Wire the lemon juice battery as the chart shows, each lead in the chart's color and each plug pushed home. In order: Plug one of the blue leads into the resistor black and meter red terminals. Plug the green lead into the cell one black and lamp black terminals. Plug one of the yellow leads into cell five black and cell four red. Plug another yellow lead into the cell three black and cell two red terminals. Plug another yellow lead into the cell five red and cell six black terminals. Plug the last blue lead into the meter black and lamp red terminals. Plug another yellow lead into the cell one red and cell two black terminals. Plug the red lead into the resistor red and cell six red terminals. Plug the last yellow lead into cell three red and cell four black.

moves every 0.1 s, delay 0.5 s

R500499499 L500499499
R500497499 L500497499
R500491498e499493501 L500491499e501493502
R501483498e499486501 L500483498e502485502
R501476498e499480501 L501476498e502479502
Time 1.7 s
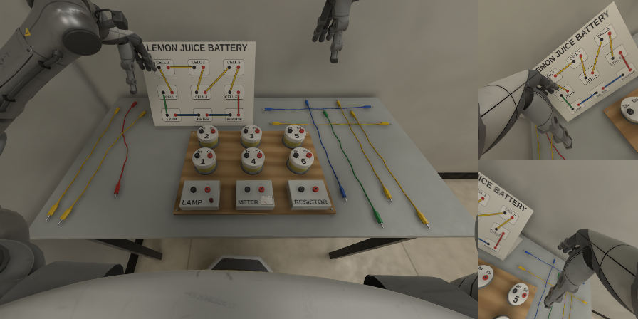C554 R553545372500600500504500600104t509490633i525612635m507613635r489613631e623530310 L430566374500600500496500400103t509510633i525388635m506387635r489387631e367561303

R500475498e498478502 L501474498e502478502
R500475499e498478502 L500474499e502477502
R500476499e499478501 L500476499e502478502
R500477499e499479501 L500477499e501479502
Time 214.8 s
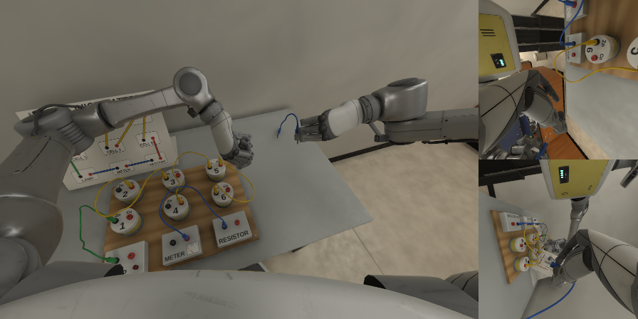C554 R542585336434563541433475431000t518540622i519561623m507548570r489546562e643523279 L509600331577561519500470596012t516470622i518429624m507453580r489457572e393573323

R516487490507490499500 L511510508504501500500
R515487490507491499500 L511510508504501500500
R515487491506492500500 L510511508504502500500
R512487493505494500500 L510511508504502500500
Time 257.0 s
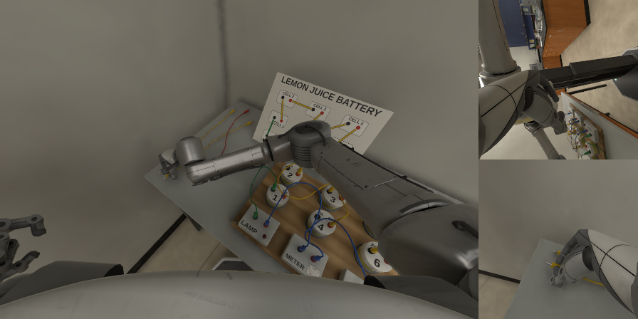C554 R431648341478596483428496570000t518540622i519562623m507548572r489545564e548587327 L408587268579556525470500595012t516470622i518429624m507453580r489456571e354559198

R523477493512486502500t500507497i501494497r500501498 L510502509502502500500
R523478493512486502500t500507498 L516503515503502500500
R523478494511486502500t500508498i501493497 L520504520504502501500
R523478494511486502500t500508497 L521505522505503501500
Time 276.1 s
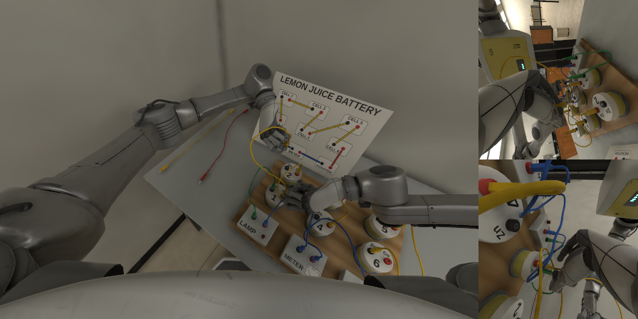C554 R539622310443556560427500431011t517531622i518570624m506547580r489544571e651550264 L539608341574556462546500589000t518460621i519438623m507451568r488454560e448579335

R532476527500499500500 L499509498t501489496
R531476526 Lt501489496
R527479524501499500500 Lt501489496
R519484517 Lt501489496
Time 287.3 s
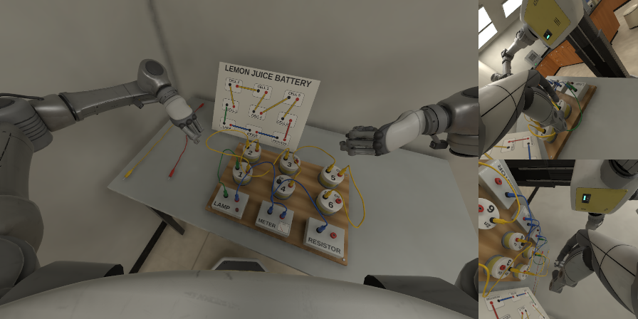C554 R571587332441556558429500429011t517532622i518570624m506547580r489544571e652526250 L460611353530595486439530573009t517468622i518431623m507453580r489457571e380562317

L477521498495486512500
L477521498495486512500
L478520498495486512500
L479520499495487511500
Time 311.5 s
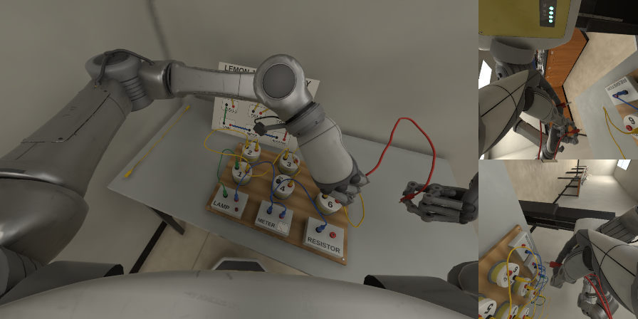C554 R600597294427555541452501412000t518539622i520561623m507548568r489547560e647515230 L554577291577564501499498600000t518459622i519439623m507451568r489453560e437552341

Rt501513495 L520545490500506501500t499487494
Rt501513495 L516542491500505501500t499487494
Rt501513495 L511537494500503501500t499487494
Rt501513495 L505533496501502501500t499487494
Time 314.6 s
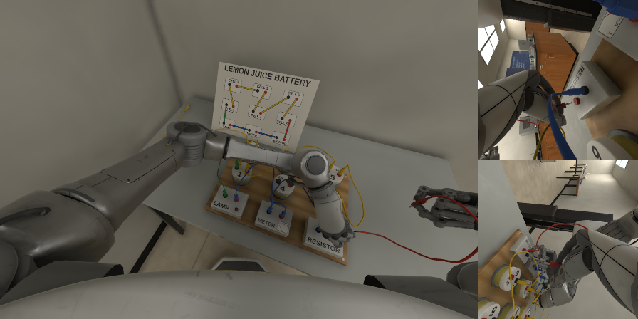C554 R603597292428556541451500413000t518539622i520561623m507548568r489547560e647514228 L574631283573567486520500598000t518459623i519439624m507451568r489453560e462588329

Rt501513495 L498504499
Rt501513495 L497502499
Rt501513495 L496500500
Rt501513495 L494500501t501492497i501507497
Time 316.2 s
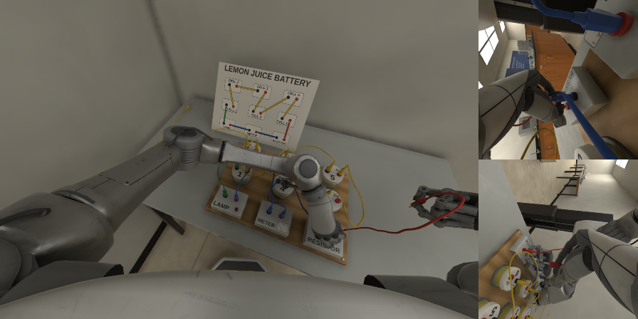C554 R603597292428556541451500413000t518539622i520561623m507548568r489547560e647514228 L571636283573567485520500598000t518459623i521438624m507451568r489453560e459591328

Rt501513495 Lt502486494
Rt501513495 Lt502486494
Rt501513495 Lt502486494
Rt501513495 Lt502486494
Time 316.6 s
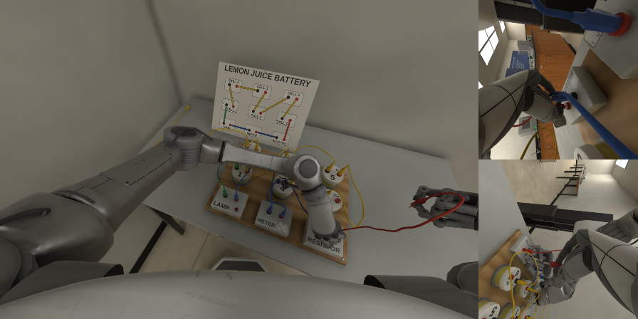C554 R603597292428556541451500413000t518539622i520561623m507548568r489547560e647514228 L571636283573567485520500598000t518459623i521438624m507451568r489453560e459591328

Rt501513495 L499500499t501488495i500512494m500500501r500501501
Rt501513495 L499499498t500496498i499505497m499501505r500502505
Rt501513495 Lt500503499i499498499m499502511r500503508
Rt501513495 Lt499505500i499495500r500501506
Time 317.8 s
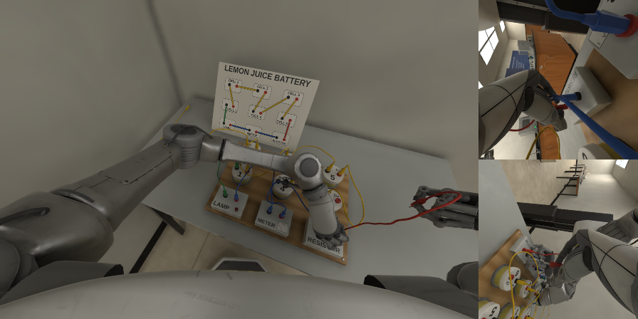C554 R603597292428556541451500413000t518539622i520561623m507548568r489547560e647514228 L571634283573567486520500598006t517466622i518433624m507453580r489456571e459590329

Rt501513495 Lt500497499i500503499m500500499r500500499
Rt501513495 Lt500499500i500501500m500500501r500501500
Rt501513495 Lt500496501i500504501m500500501r500501500
Rt501513495 Li500503501r500500501
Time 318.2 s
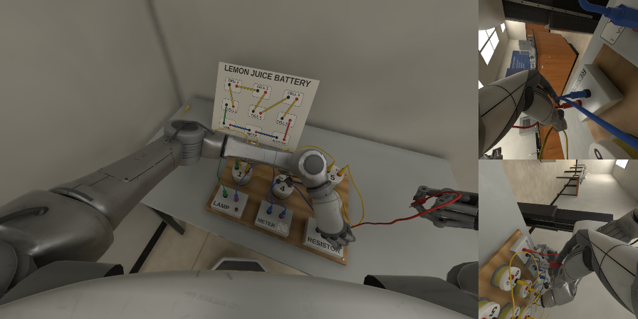C554 R603597292428556541451500413000t518539622i520561623m507548568r489547560e647514228 L573630282573567486520500598005t517465622i519435623m507453580r489456571e461587330

Rt501513495 Lt501496500i501505500
Rt501513495 Lt501495500i501505500
Rt501513495 Lt501495500i501505500
Rt501513495 Lt500499500i500501500
Rt501513495 Lt501494498i501506497m500500499r500500499
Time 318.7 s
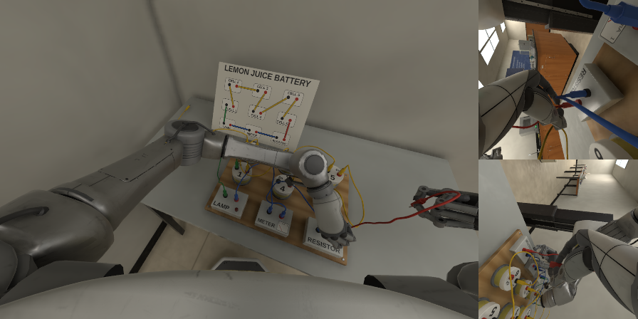C554 R603597292428556541451500413000t518539622i520561623m507548568r489547560e647514228 L573630282573567486520500598001t518462622i519437624m507453580r489457571e461587329

Rt501513495 Lt501490496i501510495m500500496r500500497
Rt501513495 Lt501488495i502512494
Rt501513495 Lt501489496m500500496r500500497
Rt501513495 L498502499t501489496m500500497r500500497
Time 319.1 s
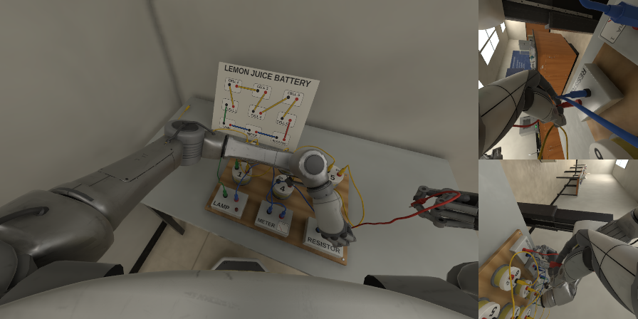C554 R603597292428556541451500413000t518539622i520561623m507548568r489547560e647514228 L573630282573567486520500598000t518459623i520440625m507453580r489457572e461587329

Rt501513495 L498505499t501489496m500500497r500500497
Rt501513495 L499507499t501489496m500500497r500500497
Rt501513495 L500509499
Rt501513495 L500510499t501489496m500500497r500499497
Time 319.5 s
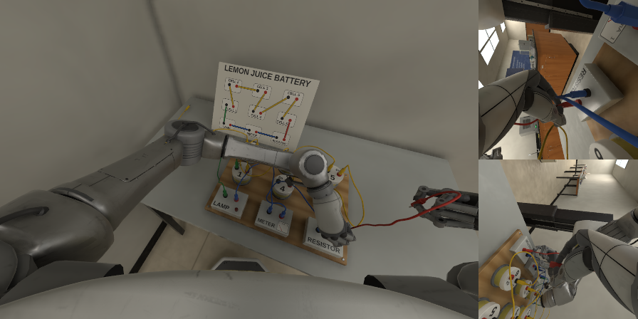C554 R603597292428556541451500413000t518539622i520561623m507548568r489547560e647514228 L573630282573567486520500598000t518458622i519442624m507453577r489457569e461587329

Rt501513495 L499511499
Rt501513495 L499513500t501489497m500500497r500499497
Rt501513495 L499514500
Rt501513495 L499513500t501489497m500499498r500499498
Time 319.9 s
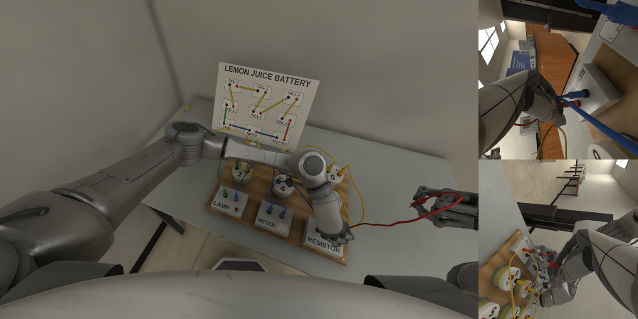C554 R603597292428556541451500413000t518539622i520561623m507548568r489547560e647514228 L573631282573567485520500598000t518458622i520442623m507453573r489457565e461588329

Rt501513495
Rt501513495
Rt501513495 Lt501489496r500499499
Rt501513495
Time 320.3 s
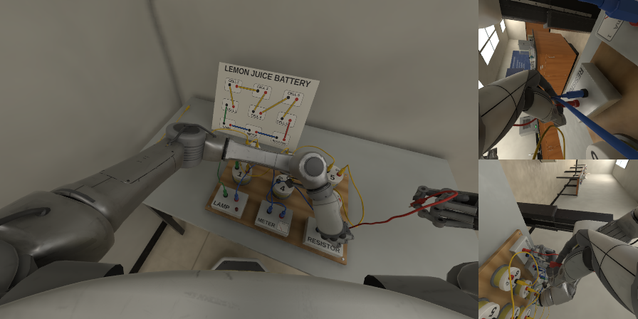C554 R603597292428556541451500413000t518539622i520561623m507548568r489547560e647514229 L574633282573567485520500598000t518459622i520443623m507453570r489455562e462589329

Rt501513495
Rt501513495
Rt501513495 Lt501489497i501508497
Rt501513495 L498509500t500494498i500503498m500500502r500501503
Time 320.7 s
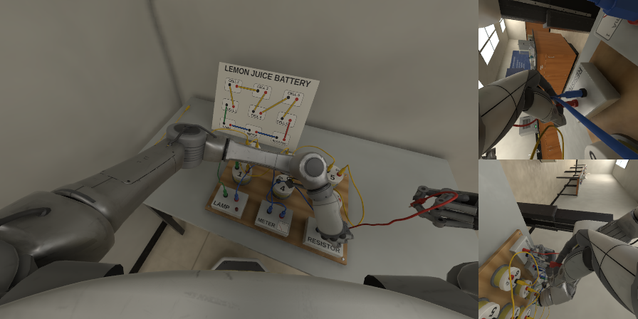C554 R603597292428556541451500413000t518539622i520561623m507548568r489547560e647514229 L574633282573567485520500598000t518459622i520443622m507452568r489454561e462589329

Rt501513495 L497508500t499503500i499493501m500500505r500502508
Rt501513495 L497506500t498509500i498488501m500501507
R497500501t501513495 L497502500t498509501i498489502r500501506
R489504505500501500500t501513495 L497493499t499507500r500501505
R480510511501501501500t501513495 L495490499i500498500m500500502
R471517518501501502500t501513495 L491486500t500501500m500500505
R465523524501502503500t501513495 L487482503t500498500
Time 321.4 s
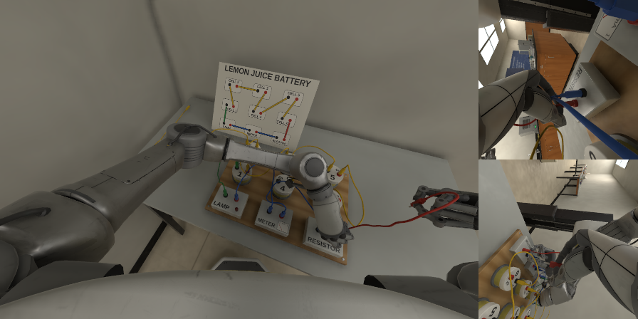C554 R603597292428556541451500413000t518539622i520561623m507548568r489547560e647514229 L574633282572567486520500598000t518460622i519441622m507452570r489455563e462589329

R462525527502502503500t501513495 L484478508
R464526525502502502500t501513495 L483474514
R472526518t501513495 L486472525
R482527511501501501500t501513495e502521526 L489472534500501500500
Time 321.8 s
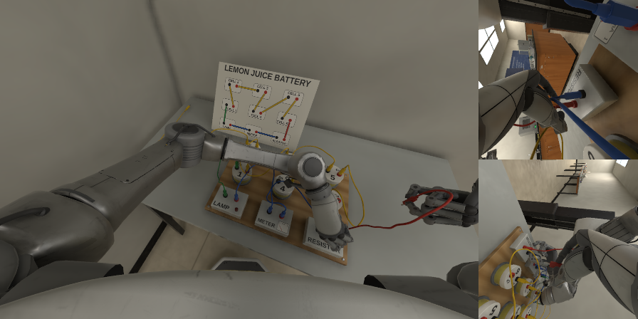C554 R599599295428555541450500413000t518539622i520561623m507548568r489547560e648516231 L572632282573567486520499598012t516470622i518430624m507453576r489457571e461589329

R492527504t501513495e501517520 L493472541
R497525500t501513495 L494472543500502500500
R499519498t501513495 L494472543
R499511499t501513495 L494472543500501500500
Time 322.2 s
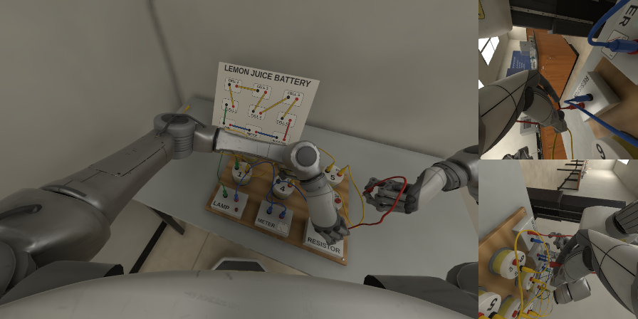C554 R584610305426551544449499414000t518539622i520561623m507548568r489547560e652528243 L566623286573567486520499598010t517468622i518430624m507453580r489457571e454583333

R499504499t501513495 L494473542
Rt501513495 L494475539500501499500
Rt501513495 L496482528
Rt501513495 L498489516500500500500
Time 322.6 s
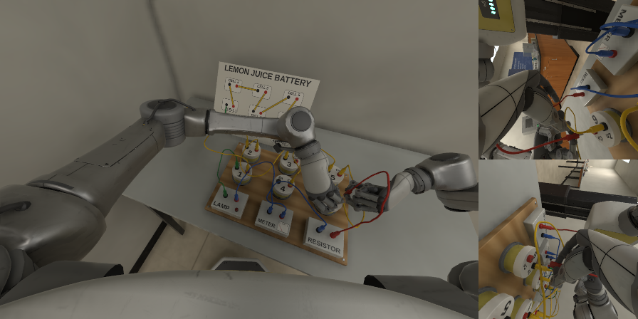C554 R580621309426550545448499414000t518539622i520561623m507548568r489547560e653536251 L563611303572567484521500598010t517468622i518430624m507453580r489457571e450575336

Rt501513495 L499495506
Rt501513495
Rt501513495
R499499499t501513495
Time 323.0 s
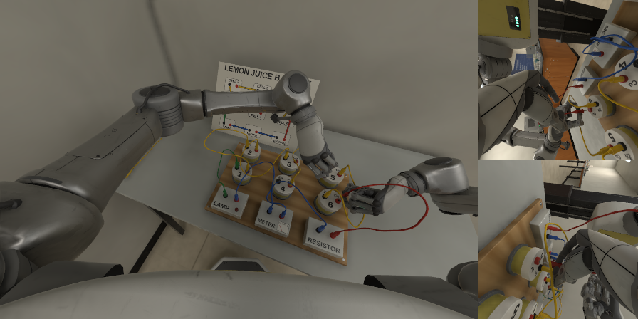C554 R580625309426550545448499415000t518539622i520561623m507548568r489547560e653537253 L561600321572567483523500597010t517468622i518430624m507453580r489457571e450567338

Rt501513495
Rt501513495
R499501499t501513495
R499504499t501513495
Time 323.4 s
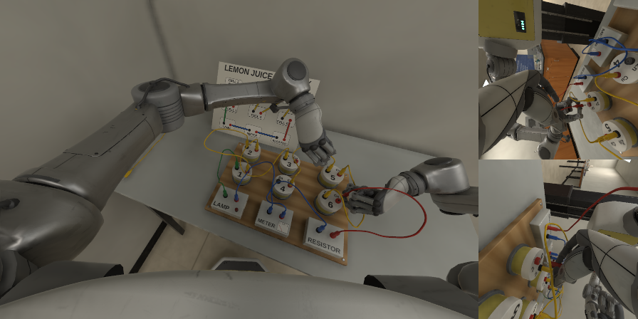C554 R580625309426550545448499415000t518539622i520561623m507548568r489547560e653537252 L560597326572567482523500597010t517468622i518430624m507453580r489457571e451565338

R499506499t501513495
R499505500t501513495
R499504500t501513495
R499503499t501513495
R499503499t501513495
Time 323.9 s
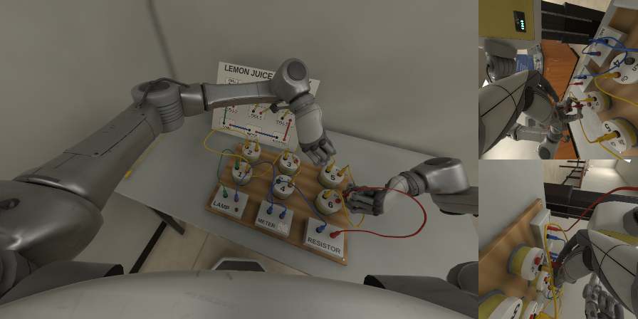C554 R580625309426550545448499415000t518539622i520561623m507548568r489547560e653538253 L560597325572567483523500597010t517468622i518430624m507453580r489457571e451565338

R499503499t501513495
R500503500t501513495
R500503500t501513495
Rt501513495
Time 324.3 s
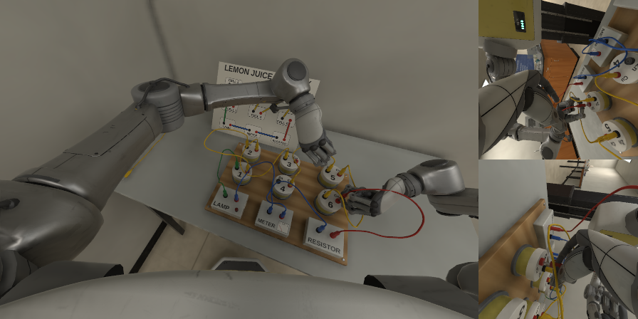C554 R580628309426550545448499415000t518539622i520561623m507548568r489547560e653539254 L560597325572567483523500597010t517468622i518430624m507453580r489457571e451565338

Rt501513495
Rt501513495
Rt501513495
Rt501513495
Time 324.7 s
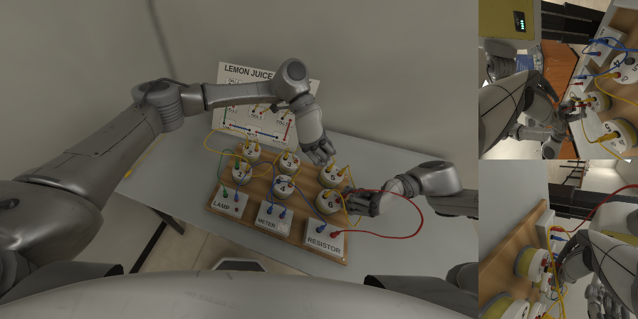C554 R580629309426550545448499415000t518539622i520561623m507548568r489547560e653540254 L560597326572567483523500597010t517468622i518430624m507453580r489457571e451565338

Rt502521491i503481489m500500501r500500501
Rt503529485i505474482
R499502500t503529485
R499505500t504529485i505473482m500500499
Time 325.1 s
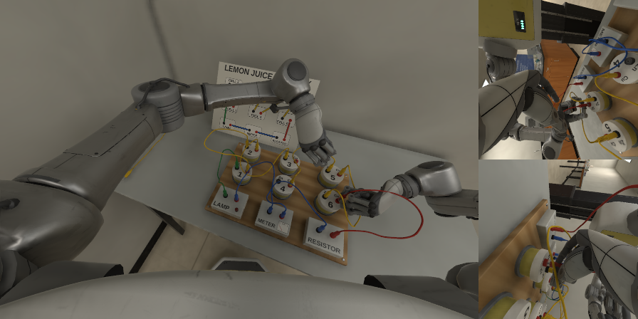C554 R580629309426550545448499415000t518539622i520561623m507548568r489547560e653541254 L560597325572567483523500597010t517468622i518430624m507453580r489457571e451565338

R499507500t503529485r500500499
R498508500t503529486
R498509500t504529486i506474483
R498509500t504529486 L499499500
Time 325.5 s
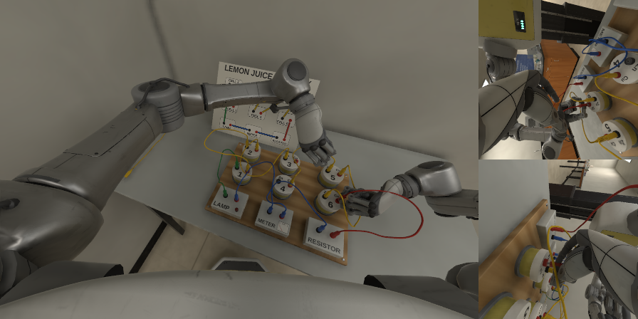C554 R580629309426550545448499415000t518540622i520561623m507548569r489547561e653541255 L560597326572567483523500597010t517468622i518430624m507453580r489457571e451565338

R498509500t504529486
Rt504529486
Rt504529486
Rt503529486
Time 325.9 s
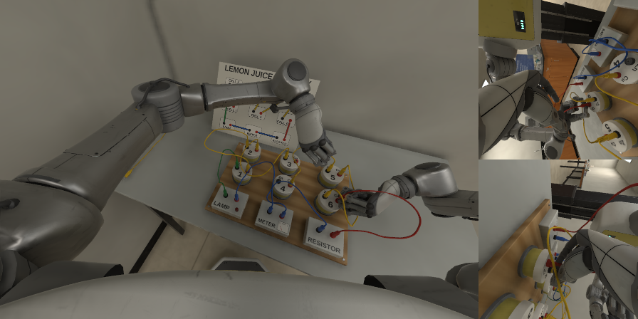C554 R580632309426550545448499415000t518539622i519560622m507548568r489547560e653542256 L561597326572567483523500597010t517468622i518430624m507453580r489457571e451565339

Rt503529487
R499504499t503525489i505478486m500500501r500500501
R499501499t501512496i502490494m500500502r500498505
R499500499t499498500i499503500m500499507r500497510
Rt499494501i499507501m500499511
R498500499t499494501i499508501r500499506
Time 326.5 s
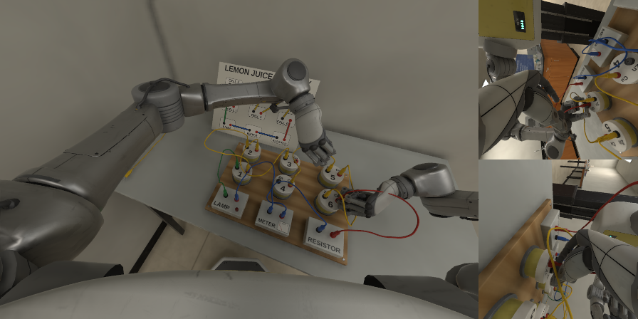C554 R580633310426550545448499415000t518540621i519560622m507548568r489547560e653543257 L561597326572567483523500597010t517468622i518430624m507453580r489457571e451565339

Rt499495501i499506501
R498494498t500498501i500501501m500500502
R499488498i500499500m500500501
R500484499t500501500
R500483498
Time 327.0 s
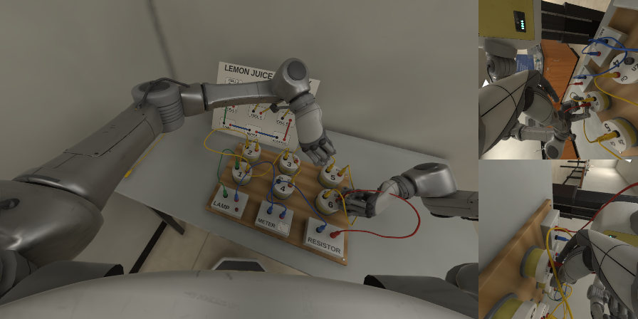C554 R580632309426550545448499415002t518537621i519564623m507547574r489544569e653543256 L560597326572567483523500597010t517468622i518430624m507453580r489457571e451565338

R499487498i500499500
R500494498t500504499i500497499
R500498498t500502500i500498500
Rt500501500
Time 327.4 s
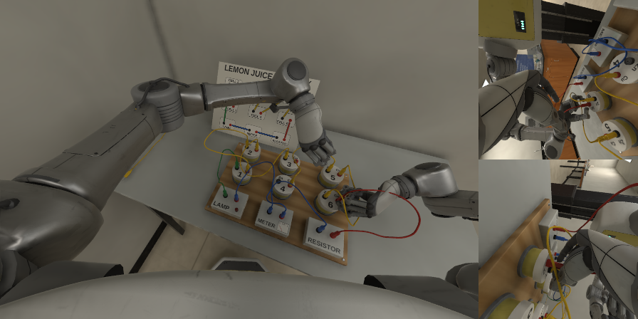C554 R580630309426550545448499415009t517533623i518569624m507547580r489543571e653541255 L560597326572567483523500597010t517468622i518430624m507453580r489457571e451565338

Rt500504499i501496499m500500499r500500499
Rt500501500i500499500m500500501r500500501
Rt501504500i501496500m500500501
Rt500504501i500496501r500500501
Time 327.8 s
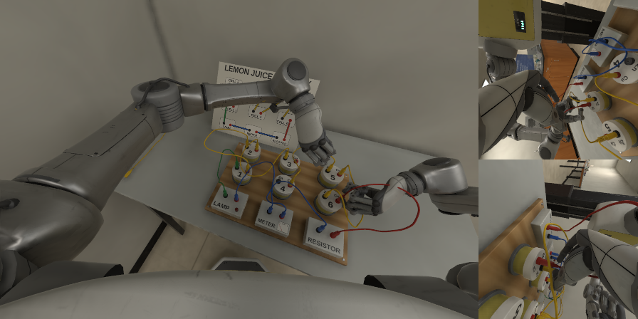C554 R580626309426550545448500415007t517534622i518568624m507547580r489543571e653538253 L560597326572567483523500597010t517468622i518430624m507453580r489457571e451565338

hold
Rt500499500i500495500
Ri501495500
R498500499i501495500
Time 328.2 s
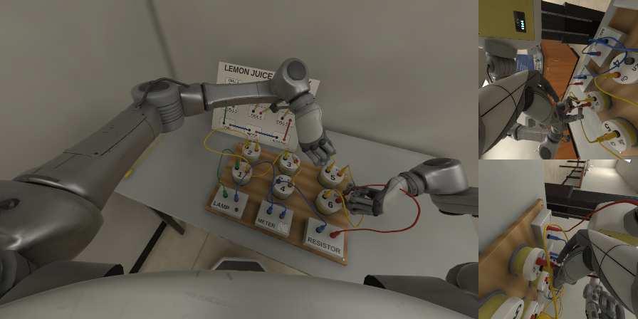C554 R580626309426550545448499415002t518538622i519565623m507547579r489543571e653538252 L560597326572567483523500597010t517468622i518430624m507453580r489457571e451565338

R498503499t500501499i500499499
R498505499t501506498i501496497m500500499r500500499
R498506500t501510497i501493495m500500496r500500497
R499507500t501512496i501491495
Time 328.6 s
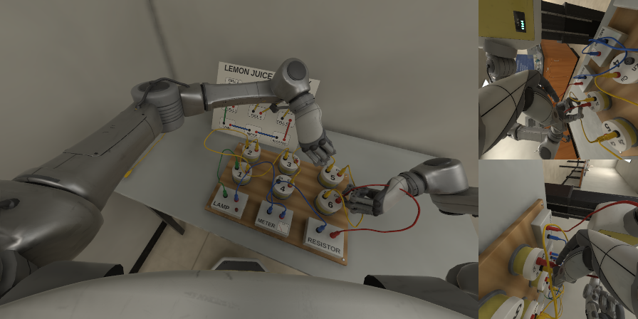C554 R580626309426550545448499415000t518539623i519561624m507547580r489543572e653538252 L560597326572567483523500597010t517468622i518430624m507453580r489457571e451565338

R499508499t501511497m500500496r500500497
R498510500t501511497i502491496m500500497r500500497
Rt501511497m500500497r500500497
Rt501511497m500500497r500500497
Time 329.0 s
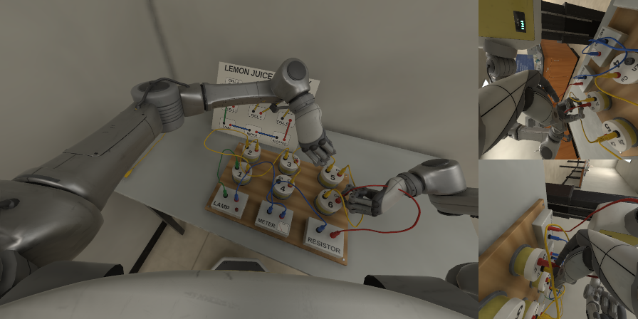C554 R580627309426550545448499415000t518538622i520558623m507547580r489543572e653539253 L560597326572567483523500597010t517468622i518430624m507453580r489457571e451565338

hold
Rt501512497m500500497r500501497
hold
Rt501512497m500500497r500501497
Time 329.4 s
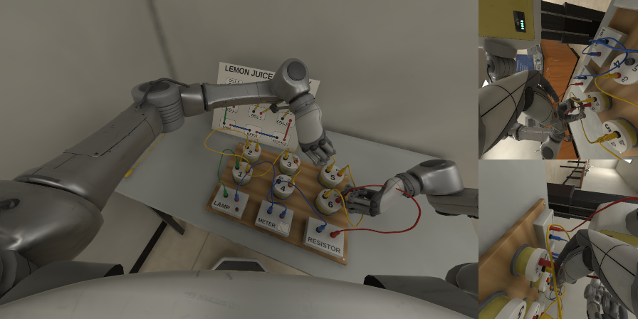C554 R580628309426550545448500414000t518539621i520558623m507547575r489543568e653540254 L561597326572567483523500597010t517468622i518430624m507453580r489457571e451566339

hold
Rt501512497m500501498r500501498
Rt501512497i501490495r500501499 L499497499
R498501499t500507498i500496497m500500503r500500502 L499491499
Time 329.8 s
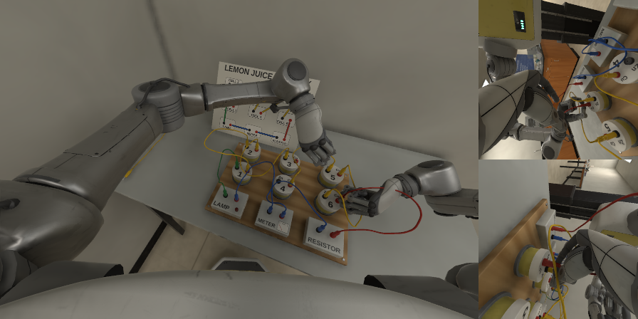C554 R580629309426550545448500415000t518538622i520559624m507547572r489544564e653541254 L560597326572567483523500597010t517468622i518430624m507453580r489457571e451565338

R499500499t500499499i499505499m500500506r500498507 L499482499
R499498498t499495500i499510500m500499510r500497508 L499471499
R499495498t499494500i499510500r500499507 L499465499
R500492497t499494501i499506501m499500506r500500504 L499470498
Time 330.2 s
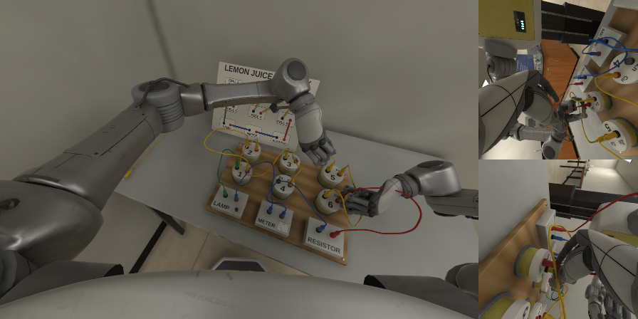C554 R580629309426550545448500415000t518538622i520559624m507547569r489545561e653541254 L560597326572567483523500597010t517468622i518430624m507453580r489457571e451565339

R502491497t500498500 L498481498
R506488495 L498491499
R511485492i500499500
R518482489
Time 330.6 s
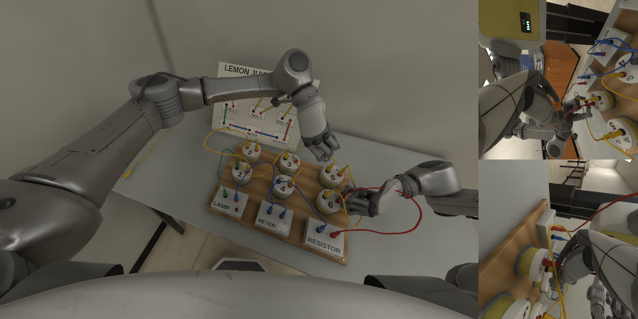C554 R580629309426550545448499415004t517536622i519564623m507547575r489543567e653540254 L560590326572567483523500597010t517468622i518430624m507453580r489457571e451561339

R524480487 L499499498
R531480487
R535480488
R538480489
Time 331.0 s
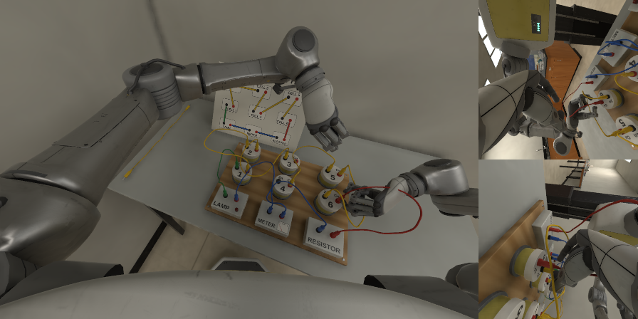C554 R581625308426550545448499415011t517531622i518571624m506547580r489543571e653538252 L560581326572567483523500597010t517468622i518430624m507453580r489457571e451556340

R538479491
R536475492
R530470493
R522462495
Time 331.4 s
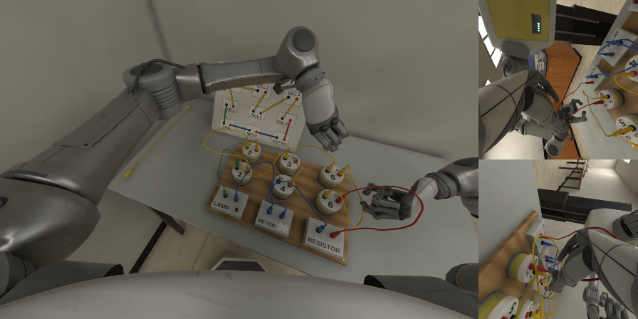C554 R592617303426550545448500415011t517532622i518570624m506547580r489543571e652530244 L560581326572567483523500597010t517468622i518430624m507453580r489457571e451556340

R516456497
R513454499
R510457499
R507468499e498497491
